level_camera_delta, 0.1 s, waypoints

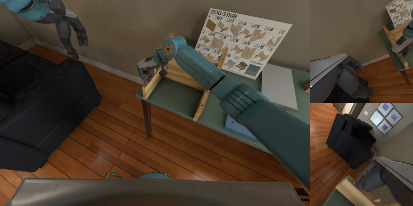R -42 444 437, -4 100 0, -90 -4 44, 0, tips 15 37 125, 16 55 125, 6 45 65. L -238 232 365, 0 100 -1, -1 -1 -100, 59, tips 16 -9 124, 21 -83 125, 4 -83 125. Base. Camera 1370, 0 83 56, 100 0 0

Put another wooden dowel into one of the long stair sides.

R500504500501500501500t501512496i502488496m500500498 L499501500500500500501t500500500i500500500m500500500 B500500500
